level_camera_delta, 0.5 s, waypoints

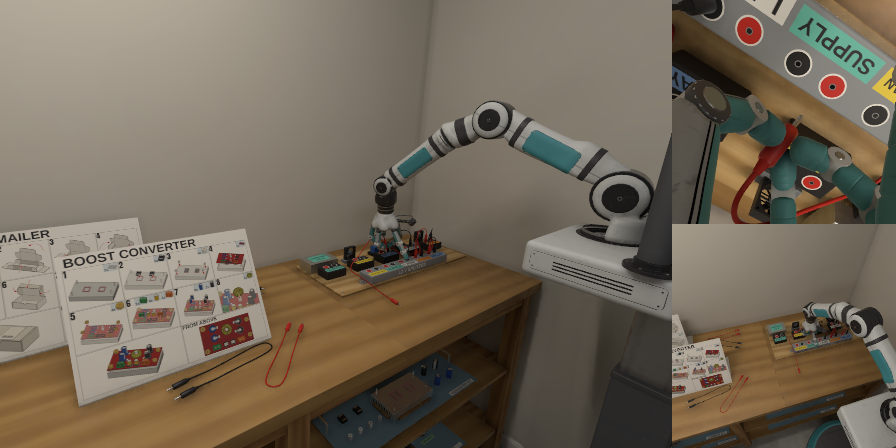R 208 468 1311, 9 98 15, -96 13 -25, 9, tips 0 -12 133, 107 -35 134, 7 10 131, -9 11 132, -102 -33 138. Base. Camera 570, 1 28 96, 100 -4 0

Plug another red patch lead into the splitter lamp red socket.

R567489529510552511498t500502499i500500500m500500500r502498499l500500500
